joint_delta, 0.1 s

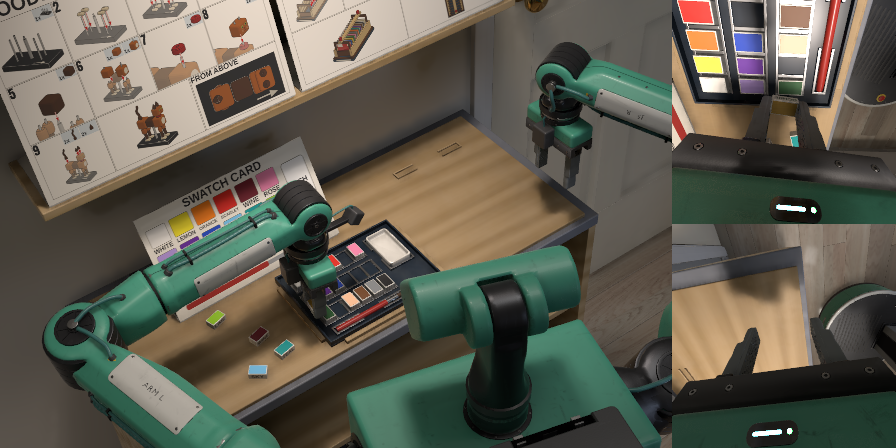R joints 112 57 -101 97 -77 97 -66, 587 -360 119, -1 0 -100, -97 -26 1, 60. L joints 94 34 -84 111 96 -97 -6, 514 105 55, 0 1 -100, -99 -12 0, 29. Torso joints 438. Base. Camera -605 333 1331, 70 -17 -70, -32 -95 -8

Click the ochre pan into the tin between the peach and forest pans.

R501500500500500500500500 L498458498478497502570489 B500500500
